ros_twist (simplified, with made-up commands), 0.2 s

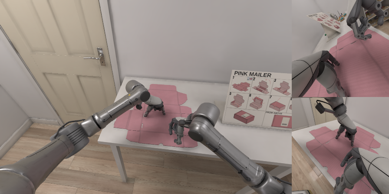R 512 -71 46, -34 20 -92, 90 35 -26, 22, tips 15 24 122, 17 78 124, 6 47 80, -11 43 71. L 675 26 15, 2 -1 -100, -32 95 -1, 68, tips 9 8 134, 15 -106 136, 7 -47 71, -11 -46 63. Base. Camera 135 11 644, 73 10 -67, 13 -99 0

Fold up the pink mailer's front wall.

right_twist: {linear: {x: -0.067, y: -0.001, z: -0.066}, angular: {x: 0.03, y: -1.12, z: -0.01}}
right_gripper: {position: 0.022}
right_thumb: {thumb_x: 0.000, thumb_y: 0.000, thumb_z: 0.000}
right_index: {index_x: 0.000, index_y: 0.000, index_z: 0.000}
right_middle: {middle_x: 0.000, middle_y: 0.000, middle_z: 0.000}
right_ring: {ring_x: 0.000, ring_y: 0.000, ring_z: 0.000}
left_twist: {linear: {x: -0.003, y: -0.001, z: 0.002}, angular: {x: 0.00, y: 0.00, z: 0.00}}
left_gripper: {position: 0.053}
left_thumb: {thumb_x: 0.000, thumb_y: -0.001, thumb_z: -0.002}
left_index: {index_x: 0.000, index_y: 0.000, index_z: 0.000}
left_middle: {middle_x: 0.000, middle_y: -0.003, middle_z: -0.005}
left_ring: {ring_x: 0.000, ring_y: 0.000, ring_z: 0.000}
cmd_vel: {linear: {x: 0.000, y: 0.000}, angular: {z: 0.00}}
